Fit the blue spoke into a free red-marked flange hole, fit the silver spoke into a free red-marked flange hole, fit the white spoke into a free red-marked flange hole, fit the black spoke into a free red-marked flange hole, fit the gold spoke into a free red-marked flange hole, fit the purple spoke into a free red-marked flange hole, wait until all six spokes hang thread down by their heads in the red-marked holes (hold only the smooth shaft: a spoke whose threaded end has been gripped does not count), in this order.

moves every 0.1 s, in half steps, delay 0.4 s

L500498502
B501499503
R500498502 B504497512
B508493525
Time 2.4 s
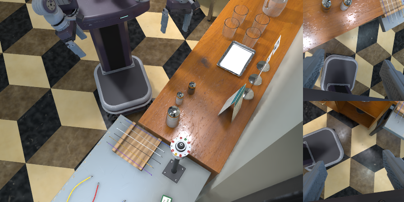C563 R422719427537593495510491401094e393617480 L519711441485591462410472467094e491616504

L498500498 B512490538
B515487549
B518485558
B521483566
B523482572
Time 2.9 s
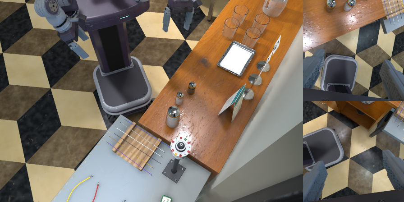C563 R425719424537593497515491402094e393617476 L522711444487591461412472463094e490616504

B525481577
B525480578
B525480578
B524481576
B523482571
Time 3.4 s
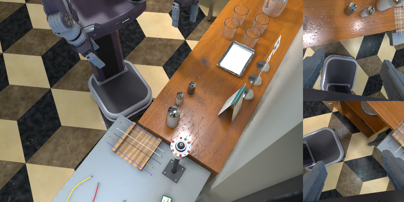C563 R442719412536593506538491408094e399617456 L531711453496591460423472443094e487616505

B521483564
B518486555
B514488545
B510491534
L497498504 B506494522
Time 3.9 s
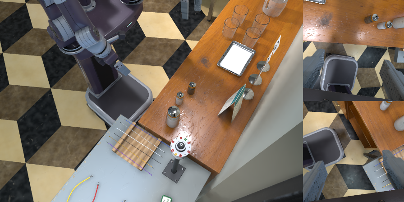C563 R465719402533593516561491422094e411617433 L540711466507591460441472424094e483616505

hold
hold
hold
hold
hold
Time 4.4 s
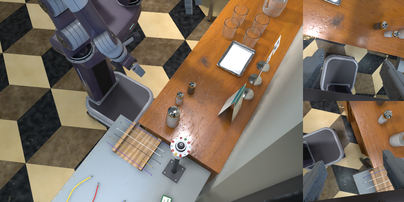C563 R477719400531593520571491430094e421617423 L542711473513591462452472417094e480616504

hold
R498496500 L498494500
R498484500e500484500 L498484500e500484500
R500468502e500468498 L500468502e502468500
R500454502e500456502 L500454502e500458500
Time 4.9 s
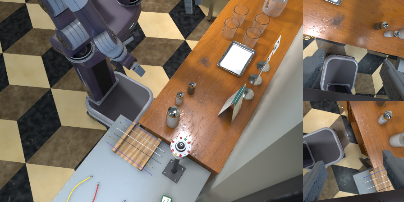C563 R477719400531593520571491430094e421617423 L542711474513591462452472417094e480616504

R498446500e493456507 L498446500e494456501
R498446500e495456505 L498446500e494456501
R498454500e500458500 L498454500e500458500
R498458500e502458498 L498458500e502458500
R500460500e502458498 L500458500e502458500
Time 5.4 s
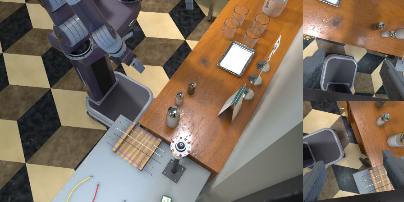C563 R477711401531593520571491430094e420612423 L542703474513591462452472417094e480611504

R500460502e502458498 L500460502e502458500
R500460502e502458498 L498460502e502458500
R498466500e507458495 L498468500e506458499
R498482500e507474493 L498482500e508474500
hold
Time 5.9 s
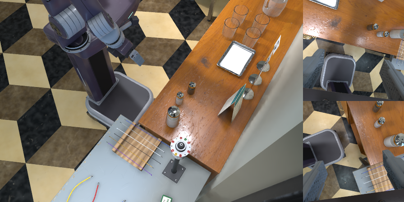C563 R477699400531593520571491430094e420600423 L542691474513591462452472417094e479599504

hold
hold
hold
R493498496493504507500
R486502489485508513492
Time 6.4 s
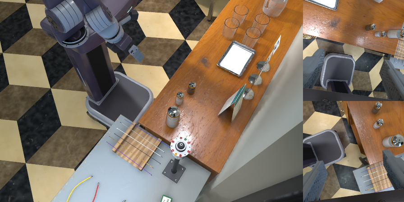C563 R477694401531593520571491430094e421592422 L542686474512591462452472417094e480591504

R489514473479510514500
R496532458477508514491
R507554444476500507500
R517572434475490501489
R525586426474482499500
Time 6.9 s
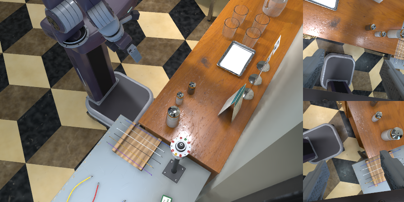C563 R475694399526596512569490428086e420592424 L542686474513591462452472417094e480591504

R528594422474478499490
R526598424473474501500
R524600423473468503490
R521600425472464507500
R523600427473460511491
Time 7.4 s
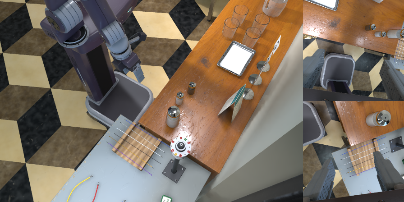C563 R479712383522597493574479437056e434596412 L542686474513591462452472417094e480591504

R524596431475454511500
R525592436477450512493
R525580446477448512500
R526572452477448512495
R524564460480448510500
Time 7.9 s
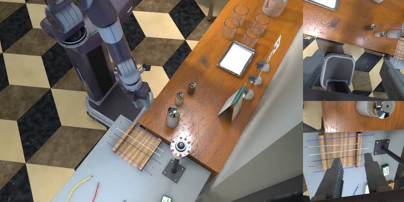C563 R486740363521596479591474469037e453617394 L542686474513591461452472417094e480591504

R524558464480448508496
R525550468480448506500
R526544475481446504497
R527538479481448502500
R526534483482450500497
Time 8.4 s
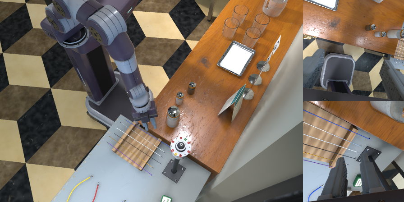C563 R494760350523593472597482519021e465638382 L542686473513591462452472417094e480591504

R523526486482456500500
R521522488484460499500
R518518491486464497500
R518514493488470498500
R513510495490476498500
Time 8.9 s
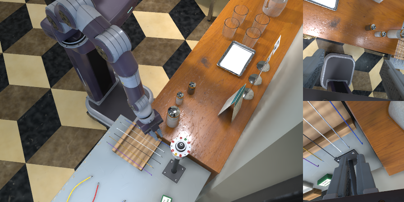C563 R501771343534589470577492563015e467652377 L542686473513591462452472417094e480591504

R509508498492480498497
R506502499495488497497
hold
hold
hold
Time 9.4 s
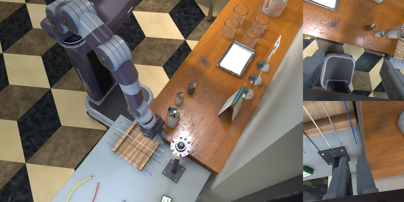C563 R506776341543586471557499583015e467659374 L542686473513591462452472417094e480591504

hold
hold
R498498502
R498496502
hold
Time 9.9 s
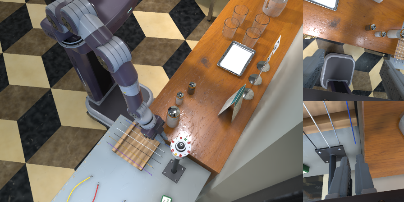C563 R507776341545585471554500584012e467660373 L542686473513591462452472417094e480591504

hold
hold
R499518504
R499540506500502500500
R506548501
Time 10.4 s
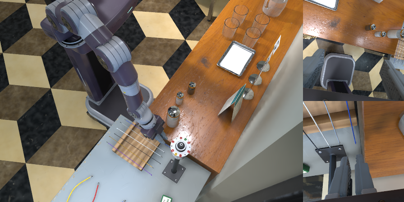C563 R507776341545585471554500584012e466660373 L542686473513591462452472417094e480591504

R511546494
R514538493
R514530493
R512522492
R509516494
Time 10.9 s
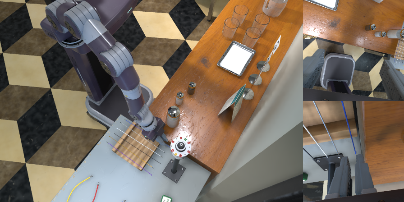C563 R508784341545585471554500584012e468667373 L542686473513591462452472417094e480591504

R505508497
hold
hold
R498498502500500500488
hold
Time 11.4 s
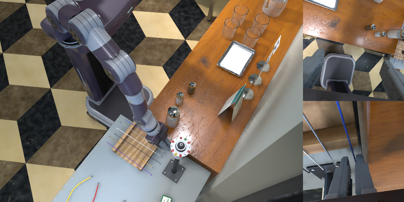C563 R511792339545585471554500584012e469676373 L542686473513591462452472417094e480591504

hold
hold
hold
R498486502
R495474503
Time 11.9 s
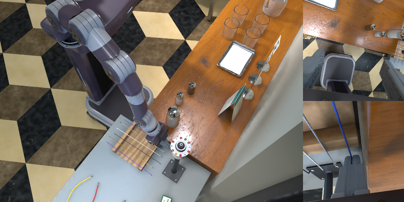C563 R511792339545585471554500584001e469677373 L542686473513591462452472417094e480591504

R491464506
R485462511
R481464514
R479470514
R484482509
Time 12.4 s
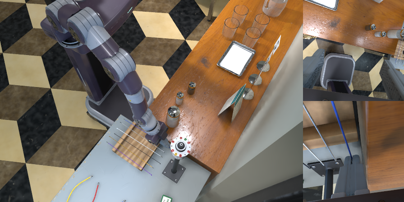C563 R511789339545585471554500584000e469674373 L542686473513592462452472417094e480591504

hold
hold
hold
R500468500497500495500
R500438498492500488500
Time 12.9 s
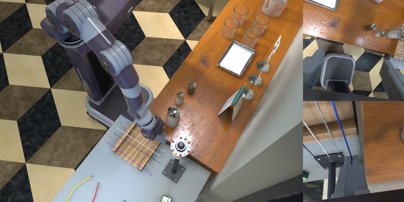C563 R506781342545585471554500584000e467665374 L542686473513591462452472417094e480591504

R501420496489500483500
R499412494488498479500
R500398490484498476500
R501388486483498474500
R499376484482498470500
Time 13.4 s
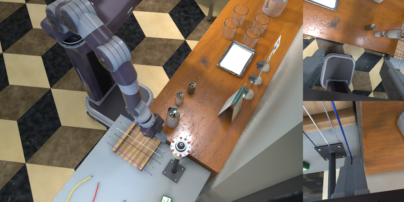C563 R507773342549581468554500584000e466660374 L542686473512592462452472417094e480591504

R500366482480498467500
R499362477479498465500
R499360477477498463500
R497358475477498463500
R497356473477498463500
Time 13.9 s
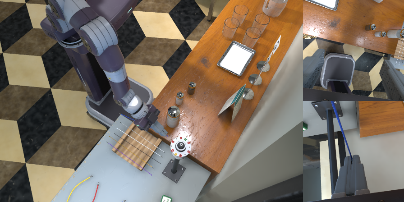C563 R507744338566562458553500585000e458643376 L542686473512592462452472417094e480591504

R497356473477498463500
R497356473477496463500
R497356473477496463500
R497356473477498463500
R498358471477498461500
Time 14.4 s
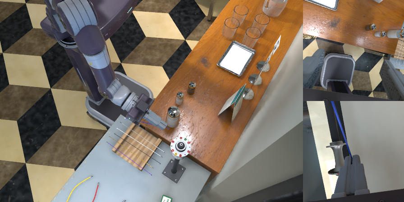C563 R506708331581529450552500585000e447627381 L542686473512592462452472417094e480591504

R498358469479498461500
R500366469479498463500
R502372472481498465500
R504386472482498470500
R508398473483498472500
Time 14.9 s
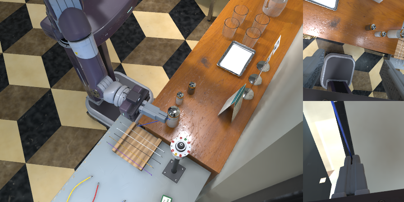C563 R506671323586491449551500586000e439618385 L542686473513591462452472417094e480591504

R509414475485500474500
R511428476486500477500
R515452477489500482500
R519476479493500486500
R513502488496500491500
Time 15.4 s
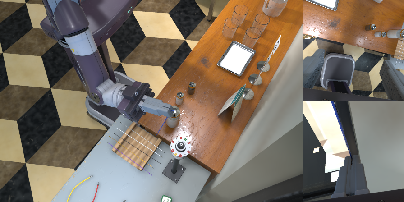C563 R508641315580460455549500587000e439615385 L542686473513591462452472417094e480591504

R505516497499500496500
R500514502
hold
hold
R498498502
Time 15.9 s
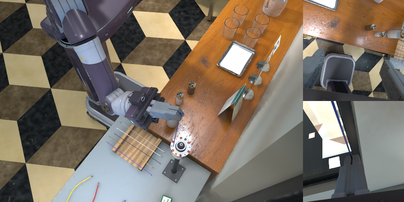C563 R512634310574447458549500587000e443619380 L542686473513591462452472417094e480591504

R498500502
R496508499
R496516497
R496518497
R496516499
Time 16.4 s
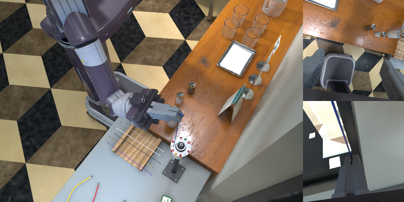C563 R512636310574447458549500587000e443621380 L542686473513591462452472417094e480591504

R498512502
R498508502
R498506502
R498506502
R500506502
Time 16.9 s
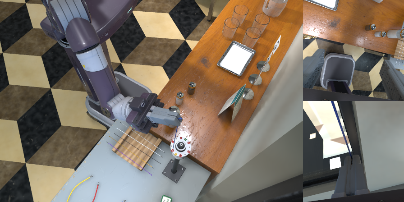C563 R512640309574447458549500587000e444623378 L542686473513591462452472417094e480591504

R500506502
hold
R497500504
hold
hold
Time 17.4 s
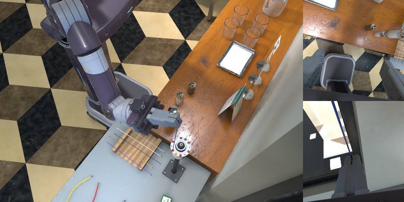C563 R512642309574447458549500587000e445625377 L542686473513591462452472417094e480591504

hold
hold
R498518502
R498538502
R498554502
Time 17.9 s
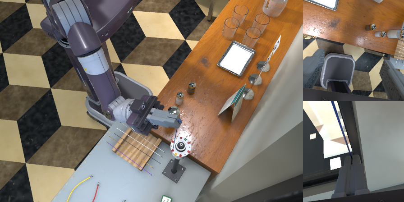C563 R512643309574447458549500587000e445625377 L542686473513591462452472417094e480591504

R500564500
R500576502
R498586502
R498592502
R498594502
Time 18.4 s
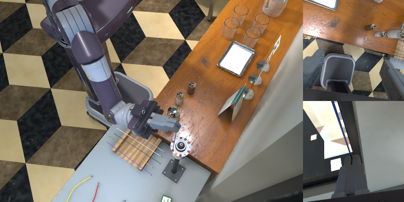C563 R512652309574447458549500587000e446629374 L542686473513591462452472417094e480591504

R498588502
R498580502
R498568502
R498558502
R498546500
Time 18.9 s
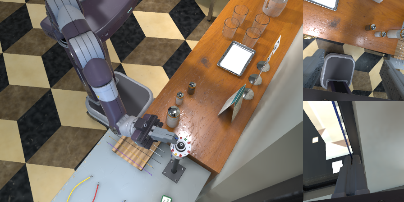C563 R512676309574447458549500587001e450647367 L542686473513591462452472417094e480591504

R498534500
R496518499
R496506499500500500514
R498500500500500500512
R498498500
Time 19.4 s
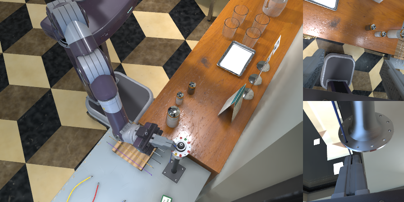C563 R512692309574447459549500587001e452662364 L542686474513591462452472417094e480591504

hold
hold
hold
hold
hold
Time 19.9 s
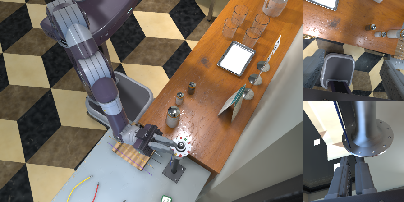C563 R512694309574447458549500587013e452665364 L542686473513592462452472417094e480591504

hold
hold
hold
hold
hold
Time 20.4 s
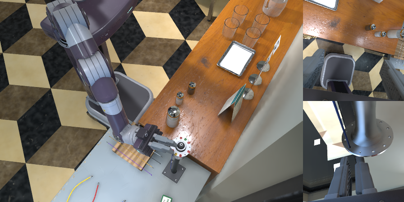C563 R512694309574447459549500587013e452665364 L542686473513591462452472417094e480591504

hold
hold
hold
hold
hold
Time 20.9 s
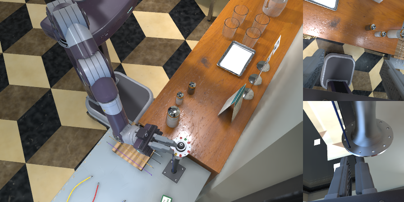C563 R512694309574447459549500587013e452665364 L542686473513591462452472417094e480591504

hold
hold
R483502511504502509500
R467508522510502520500
R459514530513502525500
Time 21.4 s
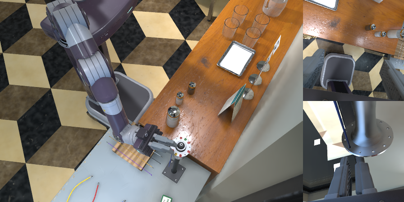C563 R512694309574447459549500587013e452665364 L542686473513591462452472417094e480591504

R461526533516502530500
R464542536519502535500e474446505 Le502500500
R465558540523502539500
R473578543526502544500
R476594546529502549500
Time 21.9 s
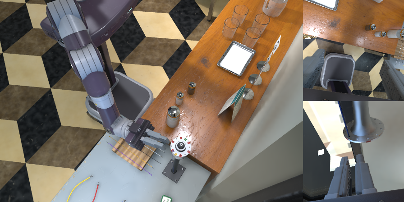C563 R505697313580462453551500586013e448657365 L542686473513592462452472417094e480591504

R482606547531504549500
R488614547531504549500
R495622544531504549500
R499624543531504549500
R503620537531504547500
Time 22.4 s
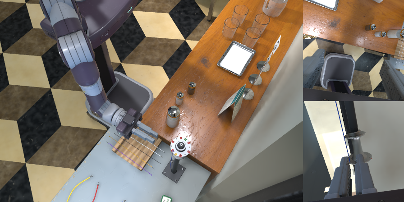C563 R498717324585506447553500585013e443646367 L542686473513592462452472417094e480591504

R503618533532504545500
R505606526528504542500
R504594519525504538500
R505578513522502531500
R504566509519502526500
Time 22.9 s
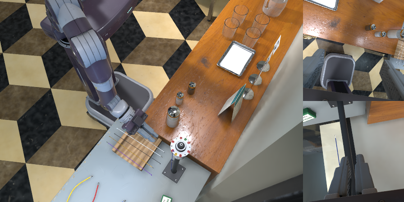C563 R498749334570554453556500583013e451648370 L542686473513592462452472417094e480591504

R504552503516502524500
R504538501511502518500
R502518498506502509500
hold
R498498502
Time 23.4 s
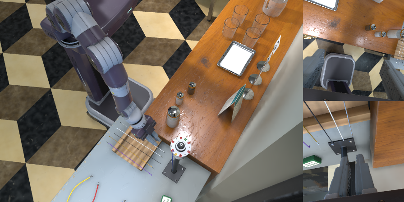C563 R499773338549581466558500582013e461657370 L542686473513591462452472417094e480591504

hold
hold
R500520502
R500540500
R507546495
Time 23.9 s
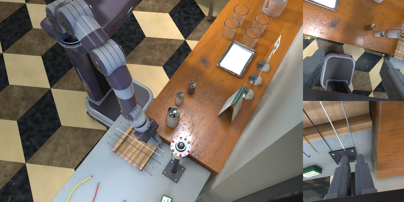C563 R500776338543585469558500581013e463660370 L542686473513591462452472417094e480591504

R512544492
R514538491
R512530490
R512522492
R509516494
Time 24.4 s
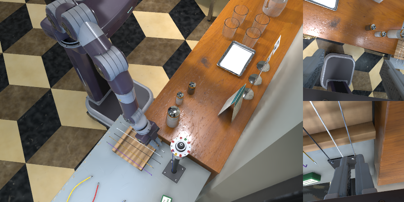C563 R501785337543585469558500581013e464667370 L542686473513591462452472417094e480591504

R505508497
hold
hold
hold
R498498502500500500487
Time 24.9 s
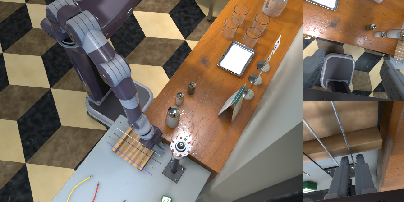C563 R504792335543585469558500581013e465676370 L542686473513591462452472417094e480591504

hold
hold
hold
R500496500
R498486502
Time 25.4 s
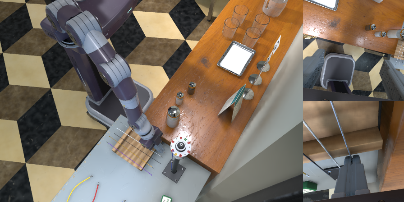C563 R504792335543585469558500581001e465677370 L542686473513591462452472417094e480591504

R495474503
R491464506
R485462511
R480464516
R478468516
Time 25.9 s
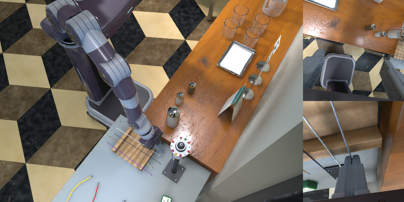C563 R504791335543585469558500581000e465676370 L542686473513592462452472417094e480591504

R485482511
hold
hold
hold
hold
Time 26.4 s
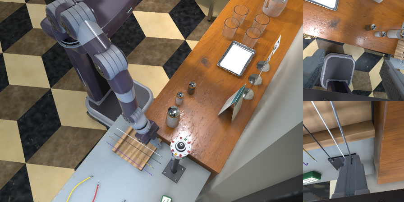C563 R500782338543585469558500581000e464666370 L542686473513591462452472417094e480591504

hold
hold
R500470498495498495500
R503442496492498488500
R503424495489498483500
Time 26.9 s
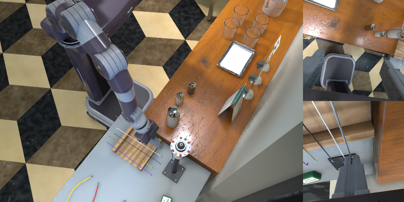C563 R500782338543585469558500581000e463665370 L542686473513591462452472417094e480591504

R506414493488496481500
R511402488484496478500
R513392484482496476500
R516382483481496472500
R516374481480494467500
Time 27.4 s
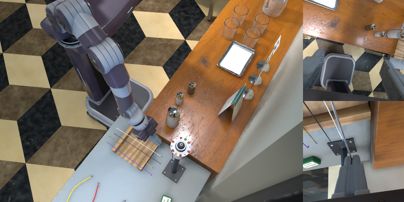C563 R501770337551579465557500582000e461658371 L542686473513592462452472417094e480591504

R515366478479494465500
R514364480479494465500
R516362481479494465500
R516360481479494463500
R514360482477494461500
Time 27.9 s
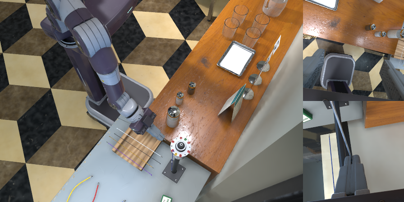C563 R505739332569557456554500584000e454641374 L542686473512592462452472417094e480591504

R513360484477494461500
R513362486479494463500
R511358486479494461500
R511358488479494461500
R510360490477494461500
